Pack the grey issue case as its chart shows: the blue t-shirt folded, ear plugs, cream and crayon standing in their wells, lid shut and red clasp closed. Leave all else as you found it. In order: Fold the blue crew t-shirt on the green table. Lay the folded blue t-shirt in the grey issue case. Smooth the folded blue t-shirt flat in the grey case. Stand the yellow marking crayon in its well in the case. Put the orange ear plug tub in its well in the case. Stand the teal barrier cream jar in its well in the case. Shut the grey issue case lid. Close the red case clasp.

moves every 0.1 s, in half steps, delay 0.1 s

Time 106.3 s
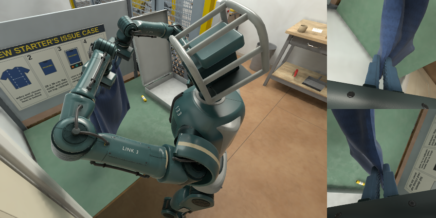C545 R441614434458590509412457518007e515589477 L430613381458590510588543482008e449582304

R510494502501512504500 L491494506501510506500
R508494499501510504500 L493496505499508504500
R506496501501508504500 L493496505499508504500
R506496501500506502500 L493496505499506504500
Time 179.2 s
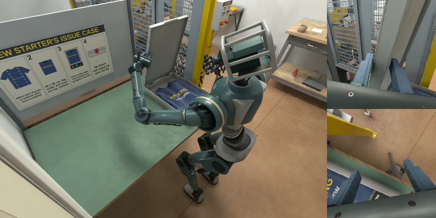C545 R608684538501599514599500488077e680644526 L475638520532502595592522468032e476667402

L522502478504508511500
L525502476504506511500
L527502474504508513500e496500475
L527506472504508513500
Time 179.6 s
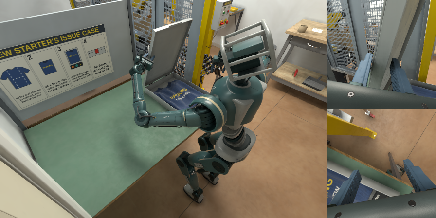C545 R608684538501599514599500488077e680644526 L480639514537502593588530464032e476670398

L530506469503508515500
L530508467505508515500
L530508467505510515500
L533510465505510517500
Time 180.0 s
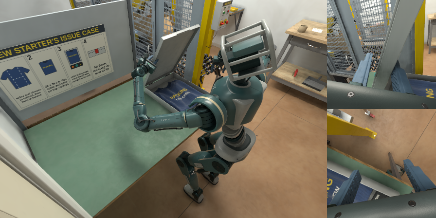C545 R608684538501599514599500488077e680644526 L487641508542503591582541460032e476671392

L533512463505508519500
L535516464505508519500
L535518464505510519500
L535520462505510519500e502504464
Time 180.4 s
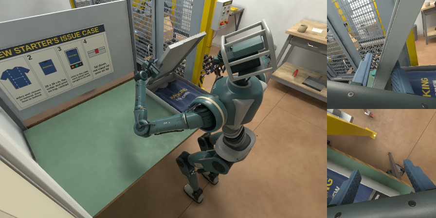C545 R608684538501599514599500488077e680644526 L495644500547507588572554457032e476673386

L535524462505508519500
L535526462504508521500
L535530464506508521500
L533530463507506519500
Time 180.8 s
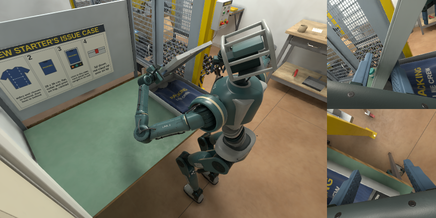C545 R608684538501599514599500488077e680644526 L503650491551512585559567455033e477674378

L533532465507504519500
L531534465509504520500
L530536467509504518500e512504455
L530540469509502518500
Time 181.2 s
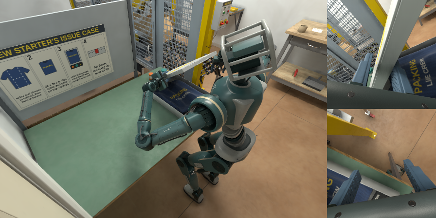C545 R608684538501599514599500488077e680644526 L510658484552515584547577457033e480677369

L528540468509502518500
L526540470509502518500
L525540472509500518500
L525542474507500518500
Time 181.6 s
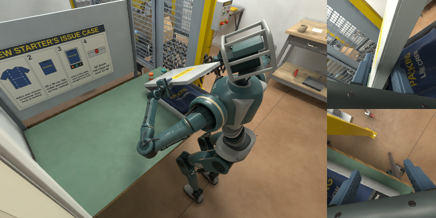C545 R608684538501599514599500488077e680644526 L516667477550516585535586463033e483678360

L523542476507502516500
L520542477507502516500
L520542479507500516500e514498470
L518542481505498515500
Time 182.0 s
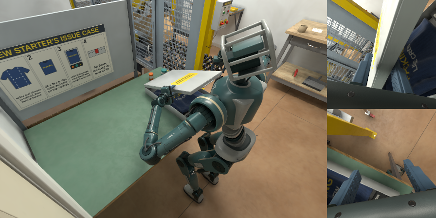C545 R608684538501599514599500488077e680644526 L521677472549518586523592468033e487679352

L517540483505500515500
L515538484506500513500
L513538484506500511500
L511536486506498511500
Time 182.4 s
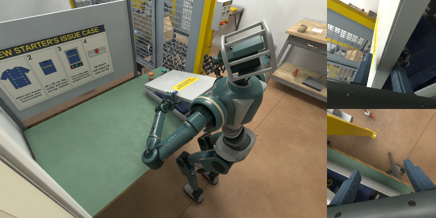C545 R608684538501599514599500488077e680644526 L524686469546519587513595473033e490679347

L510532490504498511500
L510530492504500511500
L508526491503500509500
L505514495501500504500
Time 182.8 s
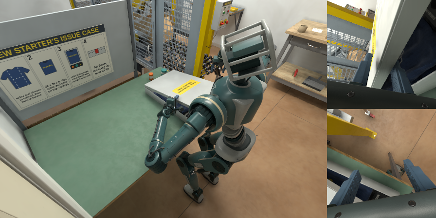C545 R608684538501599514599500488077e680644526 L526693466544519588504597477033e493681344

hold
L500500500500500500500
L500498500
R502498500500500500497
R503492505502496500500
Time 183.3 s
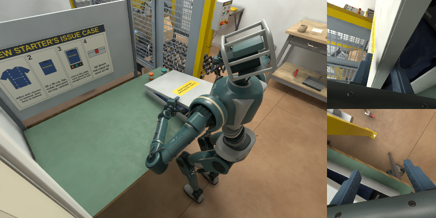C545 R608684538501599514599500488077e680644526 L527694466544519588503597477033e494682343

R506486509506492501500
R512476514510488500500
R517468517512484500500
R517466519514484502500
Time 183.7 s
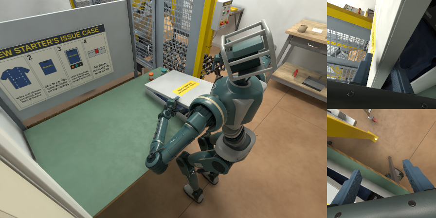C545 R610680540500598519600501496074e681644525 L527694466544519588503597477033e494682343

R517468519514484501500
R517466519514482501500
R517466519514482501500
R517466519514484501500
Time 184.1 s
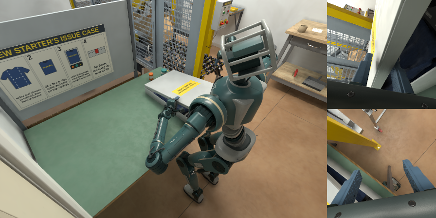C545 R614672544496595530600502509074e685645521 L527694466544519588503597477033e494682343

R515466521512484500500
R515466521512482502500
R515468519514482502500
R514474515512486500500
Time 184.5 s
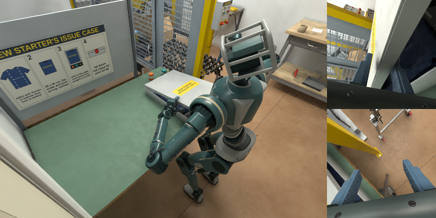C545 R617665549490592538597501522074e688646518 L527694466544519588503597477033e494682343

R508482510508492499500
R503490505504496501500
hold
hold
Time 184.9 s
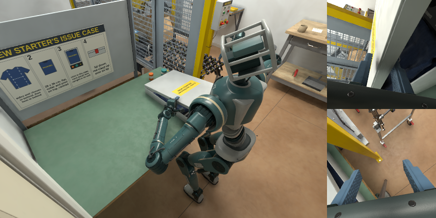C545 R618662551488590542596500528074e690647516 L527694466544519588503597477033e494682343

hold
L502500500
L504500503 B500501502
L507498507500502500500 B500502504
L510498510e492502513 B500503505
L512498512500502500500e491504517 B501504507
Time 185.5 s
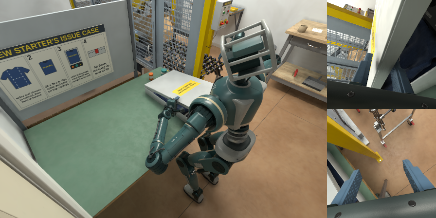C545 R617662550487590542596500529074e689647517 L527694466543519588503597477033e494682343

L516498515500504500500e493512519 B501505509
L517498517500506498500e494516523 B500505510
L519498520500506498500 B500506512
L522498522500506500500 B501507514
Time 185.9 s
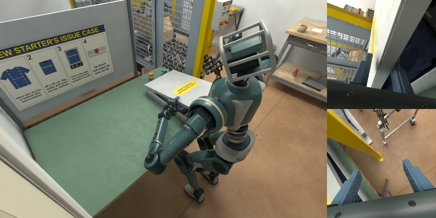C545 R612662550486590542595500531074e685647518 L527694466544519588503597477033e493685344

L526498525500506500500 B501508515
L526498527500506500500 B501509516
R502500500 L529498530500506500500 B501510518
L531498530500508500500 B501510519
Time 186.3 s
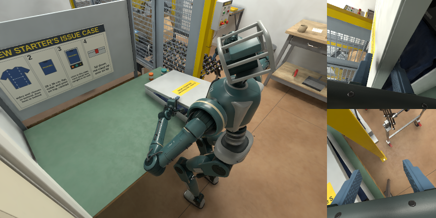C545 R603662548484590541594500535074e677647519 L527694466544519588503597477033e492690344

L531498530500508500500 B501510520
L533498532500508500500 B501511521
L534498535500508500500 B501512522
L536498535500510500500 B501512522
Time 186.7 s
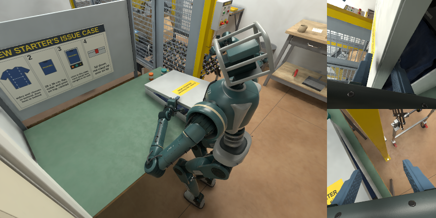C545 R592662545482590540591500541074e667647521 L527694466543519588503597477033e492696345

L536498535500510500500 B501512523
L536498537498510500500 B501512524
L538498537498508498500 B501512524
L538498537500508500500 B501513523
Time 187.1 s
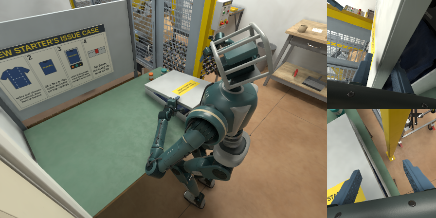C545 R578662541479590539588500548074e655647522 L527694466544519588503597477033e493701346

L538498537500510500500 B501513523
L538498537500510500500 B501513524
L538498537500510500500 B501512524
L536498535500510500500 B501512523
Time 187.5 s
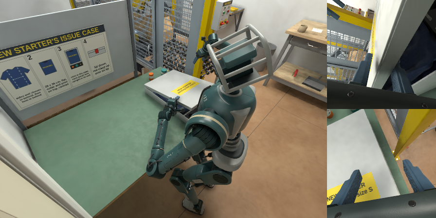C545 R565662535476590537584500554074e643647522 L526694466543519588503597477033e494705346

L534498535500508500500 B501512522
L533498532500508500500 B501511521
L531498532500508500500 B501511521
L531498530500508500500 B501511520
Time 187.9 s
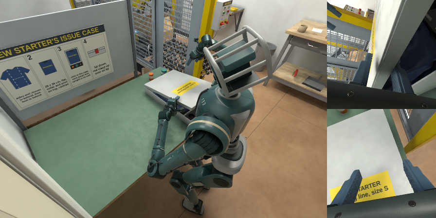C545 R552662529474590535580500560074e631647522 L526694466543519588503597477033e495706347

L529498530500506500500 B501510519
L526498527500506500500 B500509518
L524498525500506500500 B500508516
L522498522500506500500 B501508514
